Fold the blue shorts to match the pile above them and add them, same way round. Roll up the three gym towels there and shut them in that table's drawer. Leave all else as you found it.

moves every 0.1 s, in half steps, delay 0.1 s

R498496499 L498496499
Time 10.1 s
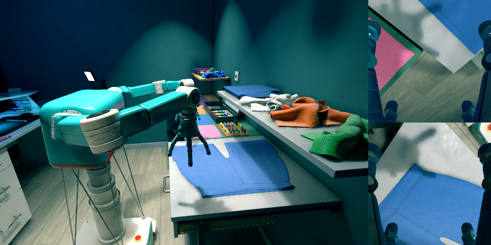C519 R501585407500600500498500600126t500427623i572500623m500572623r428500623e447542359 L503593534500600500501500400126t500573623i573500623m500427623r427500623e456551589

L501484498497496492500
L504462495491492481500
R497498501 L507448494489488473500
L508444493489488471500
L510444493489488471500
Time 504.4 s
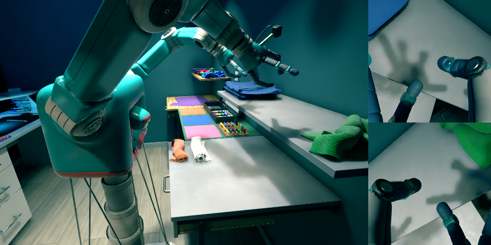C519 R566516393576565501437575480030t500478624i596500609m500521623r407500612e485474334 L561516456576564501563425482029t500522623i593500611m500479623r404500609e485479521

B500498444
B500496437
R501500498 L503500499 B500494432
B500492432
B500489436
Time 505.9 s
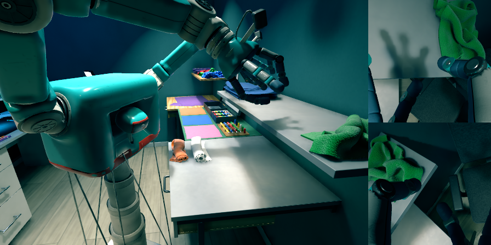C519 R541516341570565470434575508030t500478624i596500609m500521623r407500612e442475320 L562516401570564470550425457029t500522623i593500611m500479623r404500609e520479490

hold
hold
hold
R496498494t500499500m500502500 L514506480496492503500t500502500m500497500 B500500500
R494498489500498500500 L530516459492486507500
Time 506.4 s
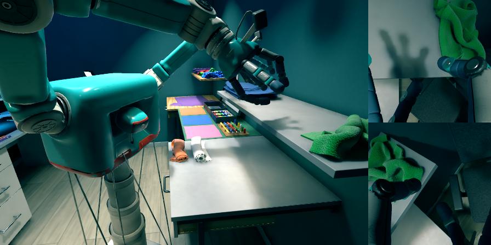C519 R541516342570565470434575508030t500478624i596500609m500521623r407500612e442475320 L562516401570564470551425458030t500522623i593500611m500479623r404500609e520479490

R491498482500496500500m500502500 L533520449491484509500m500498500
R494500484 L539520450491482509500
R498500486500498500500 L540522452491482509500
R494500489498498499500 L537518453490484507500
R491498487498496499500 L534516452490484507500
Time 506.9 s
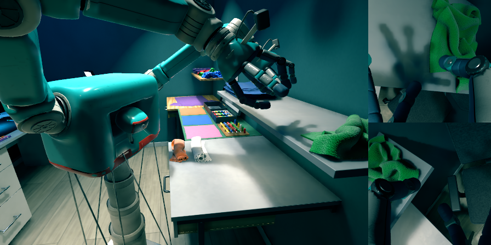C519 R540517337571565472434575506033t500477624i596500609m500524623r407500612e440476317 L573523387569569476563427473034t500523623i593500611m500477623r404500609e522485474

R492498485 L534518452490482507500
R496500485500498500500 L536520451490482507500
R496500485500498500500 L537518453492484507500
R494500480500496500500 L529524467494490504500
R496502476500494500500 L520532481
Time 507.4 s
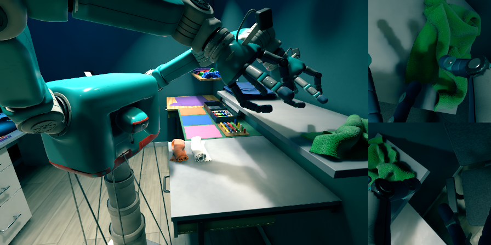C519 R539518333572564473434575504033t500477624i596500609m500524623r407500612e437477314 L582529374566572481572431489034t500523623i593500611m500477623r404500609e520496453

R497502474500494500500 L518534486
R499502473500494500500 L518534486500500500500
R498502471500494500500 L516534485
R497502472500494500500 L516534485
R497502474501494498500 L518534486
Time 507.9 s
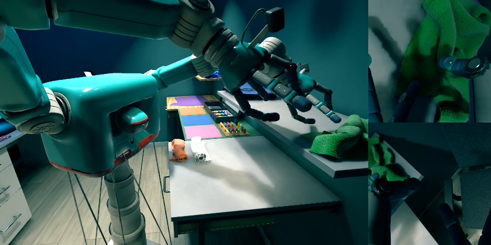C519 R539519325573565478434575500033t500477624i596500609m500524623r407500612e434481309 L588540370567572481572431490034t500523623i593500611m500476623r404500609e519505445

R498502475 L516532485
R499500484500498500500 L507518490
L501504498
R496496503
Re498494504
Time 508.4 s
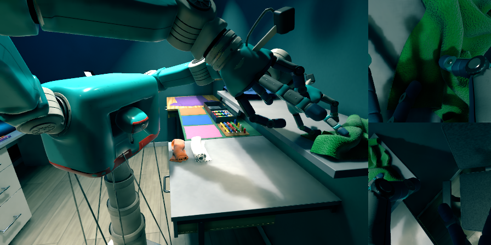C519 R539520321574564480434575498033t500477624i596500609m500524623r407500612e432483306 L591546367567572481572431490034t500523623i593500611m500476623r404500609e517513439

hold
hold
hold
hold
hold
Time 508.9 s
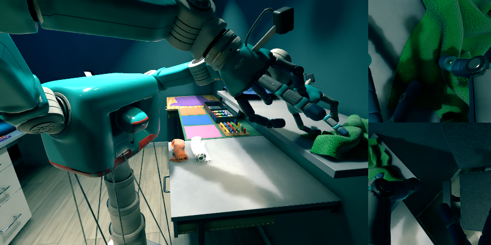C519 R539520321574564480434575498033t500477624i596500609m500524623r407500612e432482306 L591546367567572481572431490034t500523623i593500611m500476623r404500609e517513439

L497494501
hold
hold
hold
L497500501
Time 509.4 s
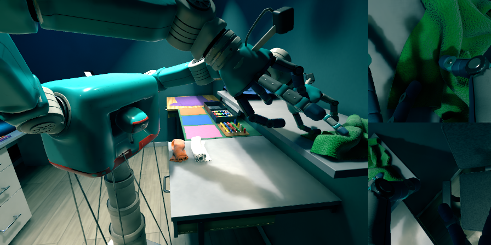C519 R539520321574564480434575498033t500477624i596500609m500524623r407500612e432482306 L591546367567572481572431490034t500523623i593500611m500476623r404500609e517513439

L495504502
L494506504
L494506504
L495508502
L496506500
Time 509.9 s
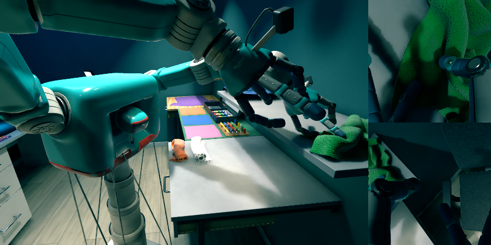C519 R539520321574564480434575498033t500477624i596500609m500524623r407500612e432482306 L590548368567572481572431490033t500523623i593500611m500477623r404500609e518512441

L497506501
L497508501
L500496500m500496501
Lm500494502
Lm500494502
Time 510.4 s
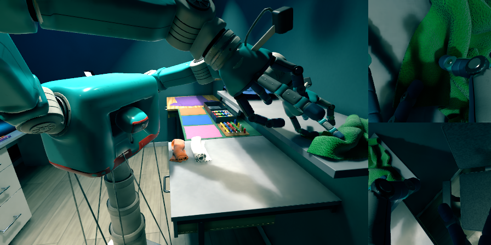C519 R539520321574564480434575498033t500477624i596500609m500524623r407500612e432482306 L589548368567572481572431490032t500523623i593500611m500479622r404500609e519512441

Lm500495502
hold
hold
Lm500495501
L497500501501502498500
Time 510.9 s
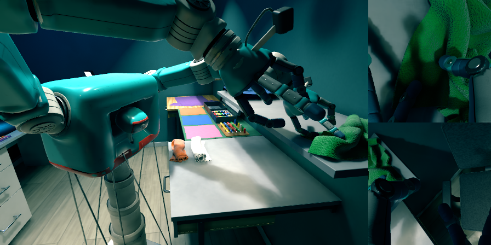C519 R539520321574564480434575498033t500477624i596500609m500524623r407500612e432482306 L590548368567572481572431490033t500523623i593500611m500477623r404500609e518512441

L496500500
L490500502
L482500505m500494501
L479500508500498500500
L478500510m500493502
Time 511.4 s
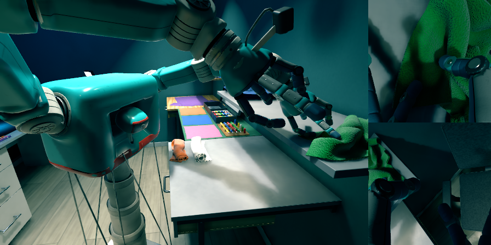C519 R539520321574564480434575498033t500477624i596500609m500524623r407500612e432482306 L587548368567572481571430490032t500523623i593500611m500478623r404500609e520510444

L477500507503498499500
L477500507m500493502
L477502507
L479502508
L479502508502498501500m500492502
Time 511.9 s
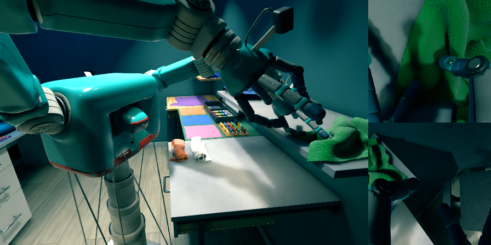C519 R539520321574564480434575498033t500477624i596500609m500524623r407500612e432482306 L582548370568571482571430490033t500523623i593500611m500477623r404500609e521506448

L476502509
L476500509502498501500
L479500508
L479502508500498500500
L479502508m500492501
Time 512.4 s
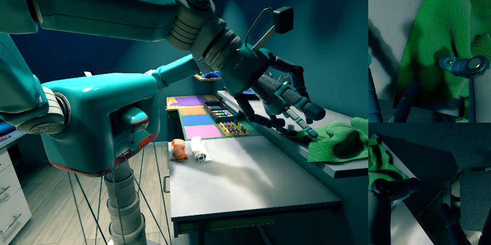C519 R539520321574564480434575498033t500477624i596500609m500524623r407500612e432482306 L577548372568572484571430491033t500523623i593500611m500477623r404500609e522503450

L477500507502498501500
L479500508
L485502504
Lm500492502
hold
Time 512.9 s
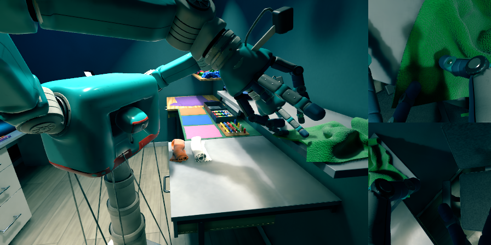C519 R539520321574564480434575498033t500477624i596500609m500524623r407500612e432482306 L573548373568572485571431491034t500523623i593500611m500476623r404500609e522500452

L497500501
L497496501
L490486502
L482480505500498500500
L468486507503500499500m500496501
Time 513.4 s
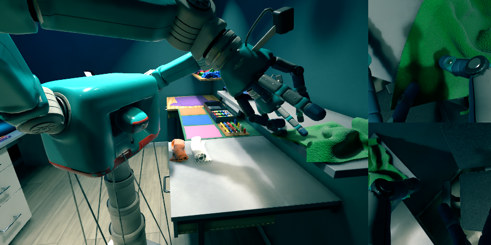C519 R539520321574564480434575498033t500477624i596500609m500524623r407500612e432482306 L571546374568572485572431491039t500523623i593500611m500472624r404500609e522500452

L458496509506502501500m500503500
L455502512510504502500m500506499
L456506510509504504500m500506499
L470518508507504503500m500504499
L484528506507504503500
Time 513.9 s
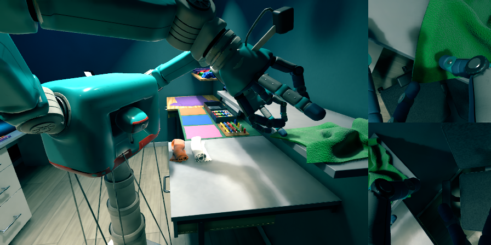C519 R539520321574564480434575498033t500477624i596500609m500524623r407500612e432482306 L561547376566574488572433485036t500523623i593500611m500475624r404500609e521496454

L491534505507504503500
L493532501506504505500
L503520499
L512506499
L516500499
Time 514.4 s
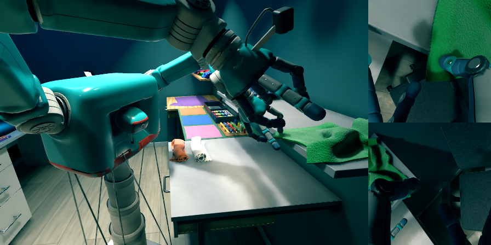C519 R539520321574564480434575498033t500477624i596500609m500524623r407500612e432482306 L560555377564577490574436479034t500523623i593500611m500476624r404500609e522499453

L517500497
L510502498
L502504501
L499504502
hold
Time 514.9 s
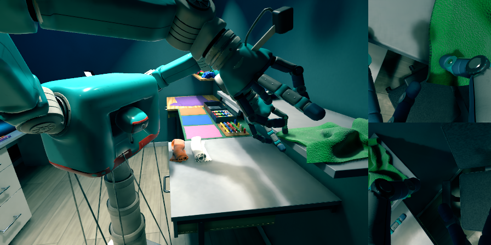C519 R539520321574564480434575498033t500477624i596500609m500524623r407500612e432482306 L563556376564576490574436479035t500524623i593500611m500476624r404500609e522501452

hold
L499502502500498491500t500495500m500506500
L499504502499498484500
L497502501499498488500t500496500m500506500
L497500501t500500499m500506499
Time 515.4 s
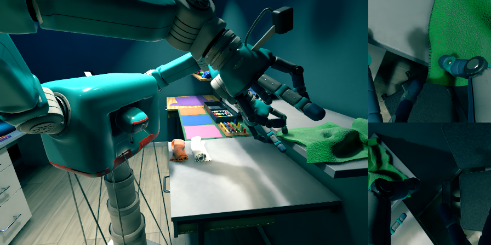C519 R539520321574564480434575498033t500477624i596500609m500524623r407500612e432482306 L563556376569571490569430481030t500523624i593500611m500480624r404500609e522500452

L497498501m500506499
L496496500500500500500m500506500
L496494500m500505500
L496492500m500505500
L498492499m500506500
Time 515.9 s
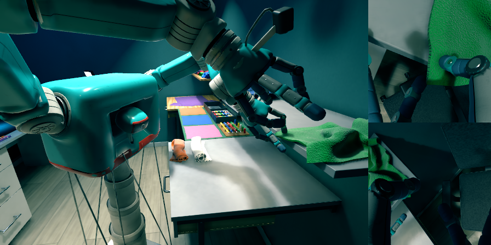C519 R539520321574564480434575498033t500477624i596500609m500524623r407500612e432482306 L563556376570571490568430481022t500523623i593500611m500488623r404500609e521500452

L500492500m500505500
L500492500m500506500
L502492501m500507500
L500494500m500507501
Lm500507500
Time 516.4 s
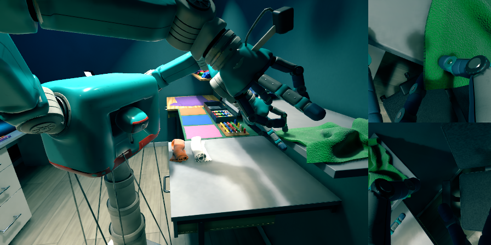C519 R539520321574564480434575498033t500477624i596500609m500524623r407500612e432482306 L563554376570571490568430481014t500523623i593500611m500496624r404500609e521500452

Lt500489496i502500498m500516488r502500502
Lt500497500i503500497m500501499r499500500
Lt500497501m500499502
Lt500494498i503500498m500510495r501500500
Lt500482490i500500499m500530479r503500503
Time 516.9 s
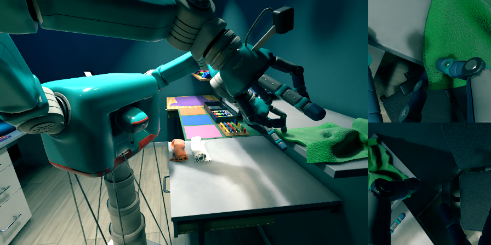C519 R539520321574564480434575498033t500477624i596500609m500524623r407500612e432482306 L563554376570571490568430481004t500518623i593500611m500501624r404500609e521500452

Lt500474482i497500502m500540461r505500504
Li495500504r505500504
Li495500504m500538461r506500504
Li495500504r505500504
R498498504 L499492506i494500504r506500504
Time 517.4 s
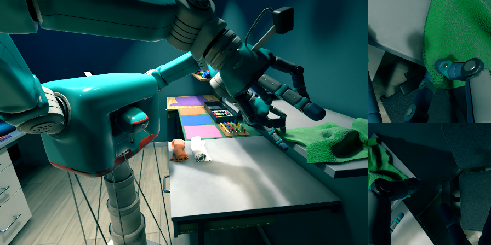C519 R539520321574564480434575498033t500477624i596500609m500524623r407500612e432482306 L563554376570571490568430481000t500517622i589500615m500507622r412500615e521500452

R500500509 L499486513i494500504r505500503
R500502513500498500500 L498480519501500503500i495500503r503500502
R500502513 L497480521i495500503r503500501
R501502512501498503500 L498484523r502500501
R501502512 L499492530499498502500r502500501
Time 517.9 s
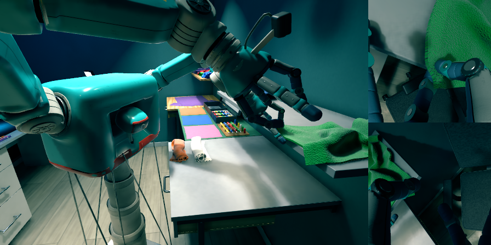C519 R539521323574565481434575498033t500477624i596500609m500524623r407500612e433482307 L563551379569572490569430481000t500517622i581500619m500507622r418500619e522497455

R500504513 L499496535501498503500i498500501r504500502
R500504513 L499496535r503500502
R505506518499498502500 L497496534502498501500
R510510525501496503500 L497498534i499500500
R513512528 L499498535r500500499e503486528
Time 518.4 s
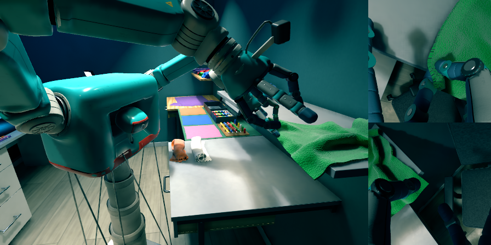C519 R541523327573566482433574497033t500477624i596500609m500524623r407500612e435482308 L563551388568573492570431481000t500517622i579500621m500507622r421500621e524494463

R515514529501496503500 L499498535502500501500i498500501r499500499
R516514527503496504500 L497496534i497500501r500500499
R516514527503496504500 L497496534501498503500r502500501
R515514529 L499496535r503500501
R514514531502496501500e523500517 L496496536
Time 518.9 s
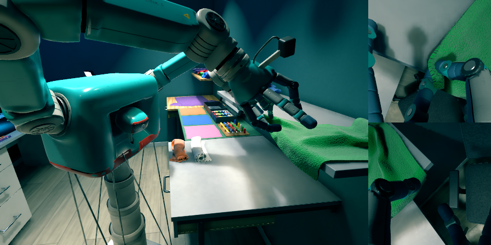C519 R546528335571568486430572496033t500477624i596500609m500524623r407500612e442483311 L563551398567573493571433481000t500517622i575500622m500507622r423500621e525491471

R515512529502496501500 L496498536502498501500
R513512528501496503500 L497498534
R513516528503496504500 L500496533
R515514529 L499496535502500501500
R510508520501498503500 L497496525
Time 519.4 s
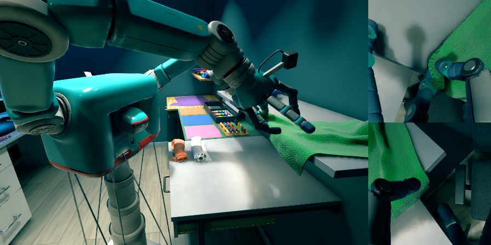C519 R550533343570570489429570495033t500477624i596500609m500524623r407500612e448484316 L564551407567574494572433481000t500517622i575500622m500507622r425500622e526490479

R504502511 L497496512
hold
hold
R497496501
hold
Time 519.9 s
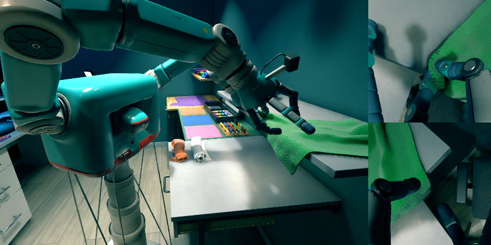C519 R552534345570571490428570495033t500477624i596500609m500524623r407500612e451485317 L563551410567574494572433481000t500517622i575500622m500507622r425500622e527490482

hold
hold
hold
hold
hold
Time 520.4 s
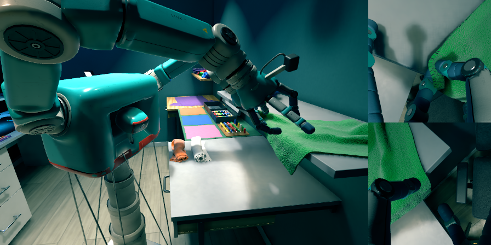C519 R551534345570571490428570495033t500477624i596500609m500524623r407500612e451485317 L563551410567574494572433481000t500517622i575500622m500507622r425500622e527490482

hold
hold
R525506507503506499500
R551516513507510499500
R564520519509512500500
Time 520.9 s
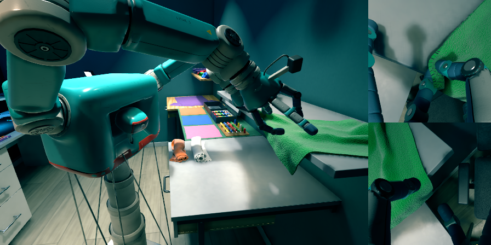C519 R555535346570571489428570498033t500477624i596500609m500524623r407500612e453486319 L563550409567574494572433481000t500517622i575500622m500507622r425500622e527490482

R562518518510514498500
R559516516510514498500e550528545
R557518516509512500500e547532546
R542518513 L499498502
R523522507503502499500
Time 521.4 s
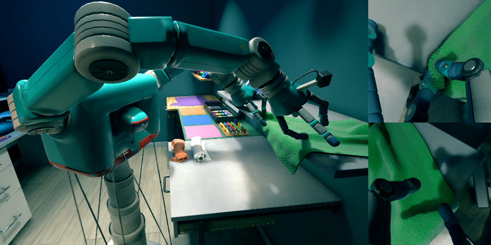C519 R572541350568572488429569512033t500477624i596500609m500524623r407500612e467494330 L563550410567574494572433481000t500517622i575500622m500507622r425500622e527489482

R514520502
R512520503
R507510503
hold
hold
